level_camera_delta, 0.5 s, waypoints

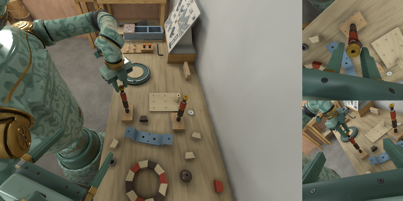R -147 313 102, 26 33 91, 89 28 -35, 110. L -129 465 412, -1 100 1, 75 0 66, 31. Base. Camera 705, 0 81 59, 100 0 0

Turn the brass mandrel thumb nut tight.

R500500500 L500500500500500500488 B500500500
